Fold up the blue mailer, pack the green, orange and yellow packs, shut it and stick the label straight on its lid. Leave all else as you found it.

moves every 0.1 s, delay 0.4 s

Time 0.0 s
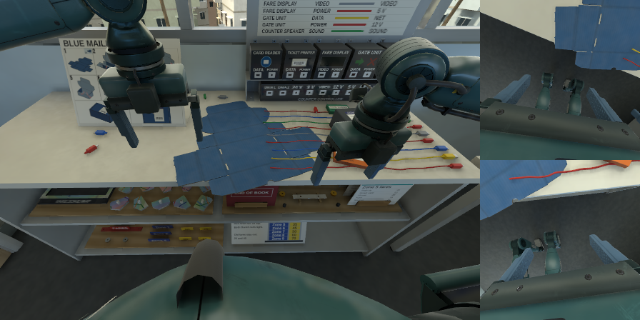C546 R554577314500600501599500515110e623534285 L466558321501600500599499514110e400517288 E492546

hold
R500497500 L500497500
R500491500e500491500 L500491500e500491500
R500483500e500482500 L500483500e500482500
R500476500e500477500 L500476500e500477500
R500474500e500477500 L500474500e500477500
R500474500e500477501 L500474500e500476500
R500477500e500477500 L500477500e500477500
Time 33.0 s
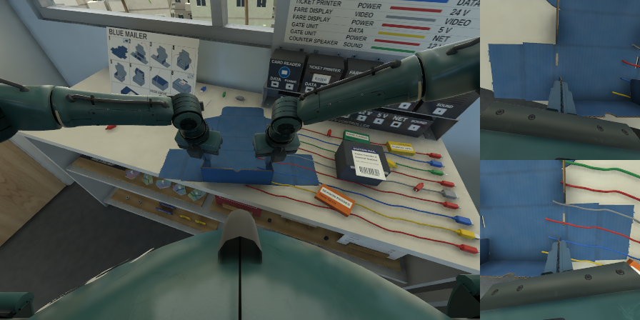C550 R523613346497597526600501509002e585522309 L475613348505597525598500483002e407539305 E500550

R500497500 L500498500
R500499500500500500500
hold
hold
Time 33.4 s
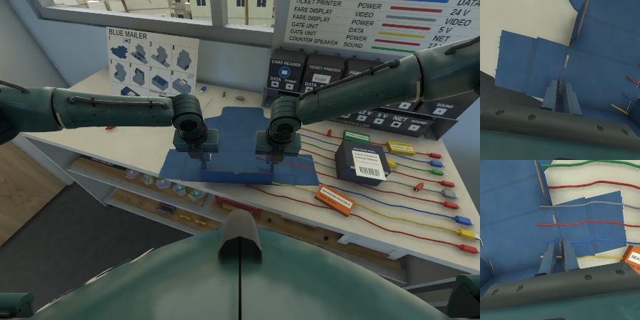C550 R525613346501597526600501492020e584522309 L473613348501597525600499499019e407540305 E500550

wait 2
R500496500500500500508 L501494501500500500508
R500490500 L501488503499501500500
R500483501500499500500 L502483511496502500500
R500479503499498500500 L502483520493502501500
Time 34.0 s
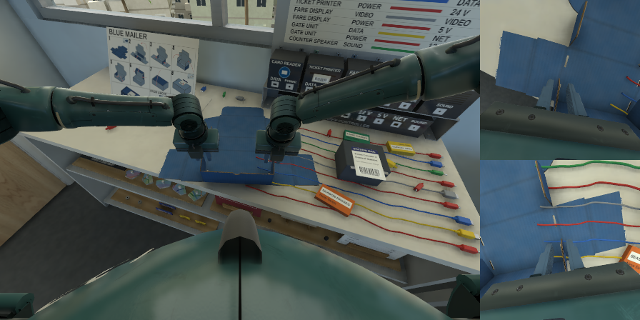C550 R525612346501597526600501492026e584522309 L473612348501597526600500499026e407539305 E500550

R501478508497498500500 L503486532489502501500
R502479513495499500500 L503490540487501501500
R501485517493500501500 L503497539487501501500
R501491519493500501500e492502504 L502502533489500501500
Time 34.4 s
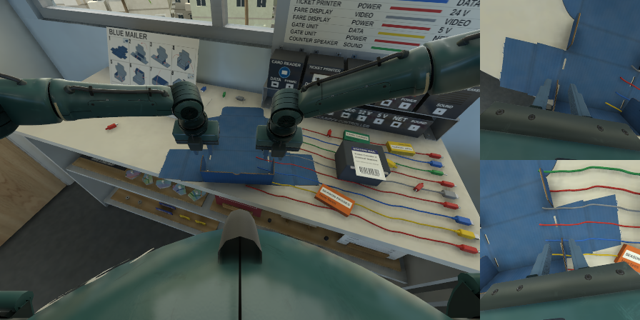C550 R525607347501597526600501493034e585520308 L473607352501597522600500497034e408538306 E500550

R501494520493500500500 L501505529490500501500
R501494522492500500500 L501509525492500500500
R501495524491500500500 L501514519494500500500
R502494525491500500500 L500517515495500501500
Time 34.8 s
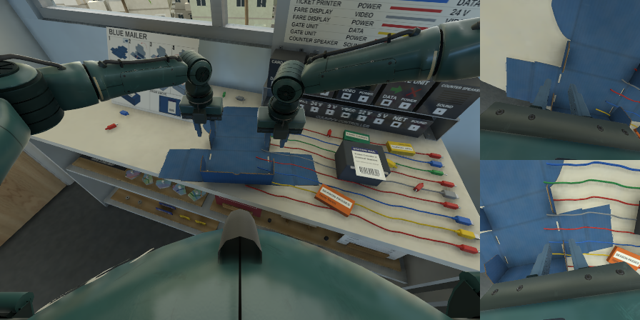C550 R525600351500598520600501495034e586518307 L474603365500600507600500495034e421538311 E500550

R502494524492500500500 L500521508
R501494522492500501500 L500523503
R500496517494500500500 L498519502
R500497511497500500500 L499512501
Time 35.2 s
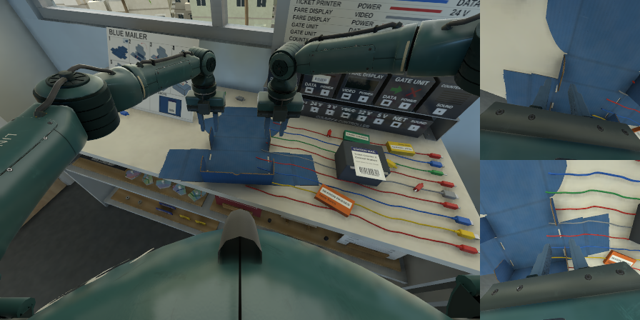C550 R526597362500600506600500495034e580521310 L475608377500600493600499495034e440543314 E500550

R501499505499500500500 L500506500
L500502500
hold
L500500501500499500466
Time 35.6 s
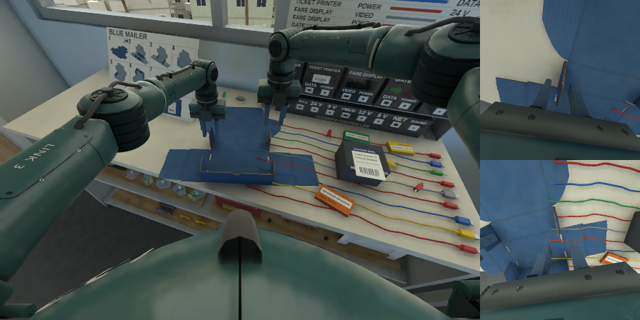C550 R526595370499600495600500495034e571527313 L475616379500600491600500495034e451549313 E500550

hold
hold
hold
hold
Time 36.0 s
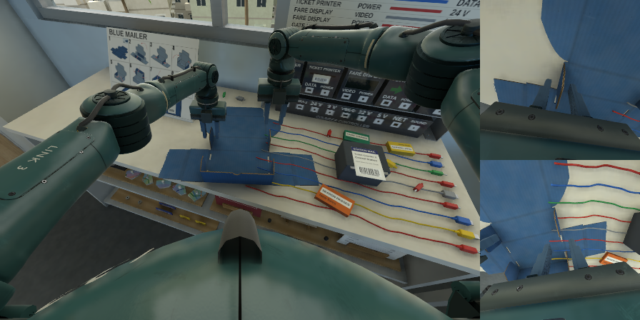C550 R526594371499600495600500495034e569528313 L475617379500600492600500495034e452550313 E500550

hold
hold
hold
hold
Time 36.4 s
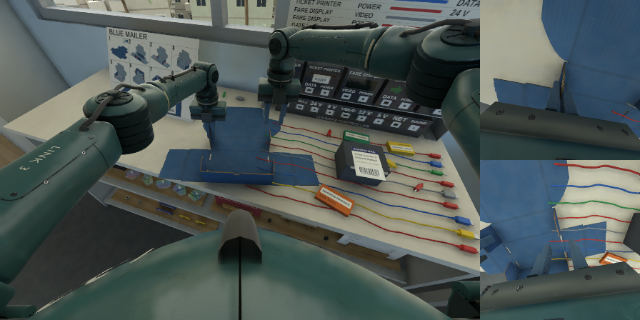C550 R526594371499600495600500495034e569528313 L475617379500600492600500496003e453550313 E500550

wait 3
L499499501504500500500
L499497500508500500500
L499496497513500499500e445487501
L500496495516501499500e449484498
L500496494518501499500e454485494
L500495493523501498500e458485493
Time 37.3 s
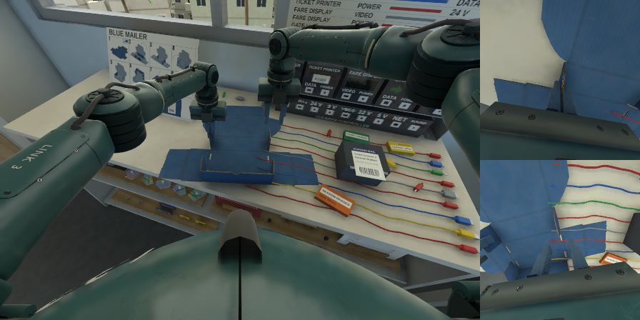C550 R526594371499600495600501495034e569528313 L475617379499600495600501496002e449550313 E500550

R500501500 L500495491527501498500
R500504500 L500496489529501498500
R500510500 L501498488527501498500
R500516499 L502498490522501498500
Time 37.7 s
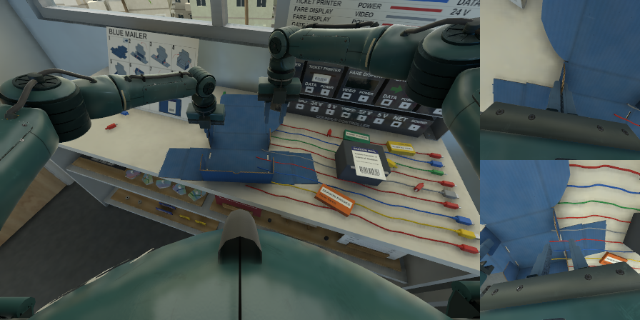C550 R526594371499600495600501495034e569527313 L474614377500598519600501496002e428543313 E500550

R500522498 L502499493517501499500
R500527498e497512502 L501500497509500499500
R500529499e496511501
R500527499 L501500501501500500500
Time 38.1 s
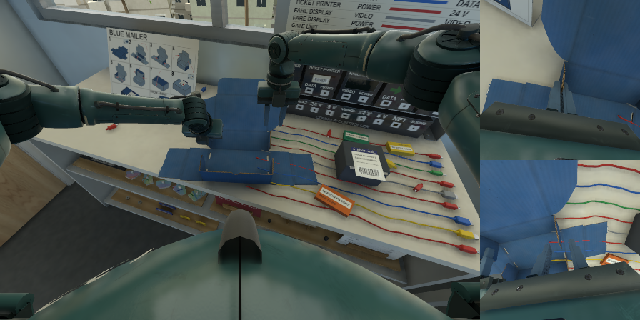C550 R526597371499600495600501495034e569529313 L474614372502584555600500495002e414540308 E500550

R500522499
R499516499
R499509499500500500466
R500504499
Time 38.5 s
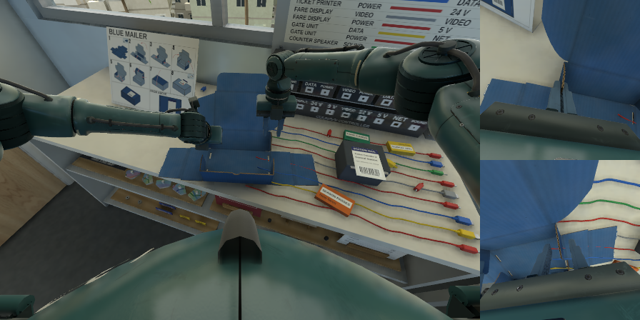C550 R526608370499600495600500495034e569533314 L474613370503577563600500495002e410542307 E500550

hold
hold
hold
hold
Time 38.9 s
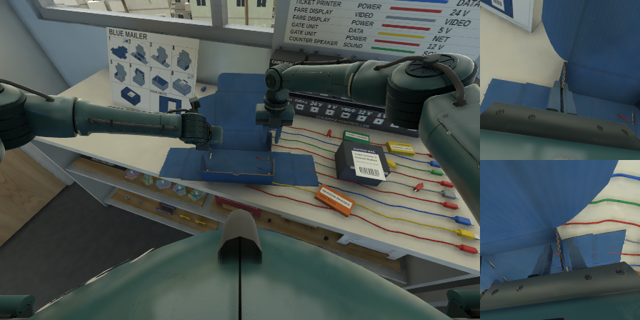C550 R526614370499600495600500495026e568537314 L475613370503577564600500495002e411542307 E500550

R499500500
hold
hold
hold
